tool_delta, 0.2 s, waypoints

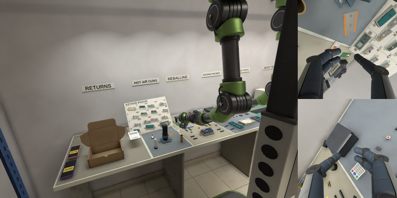R 684 518 1251, -13 65 75, 81 50 -30, 32, tips 0 -25 145, 12 24 146, -12 24 146. L 215 518 1008, -24 70 67, -70 -60 38, 32, tips 0 25 146, 12 -24 147, -12 -24 147. Base. Camera 1411, -2 28 96, 100 7 0

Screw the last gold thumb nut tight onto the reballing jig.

done
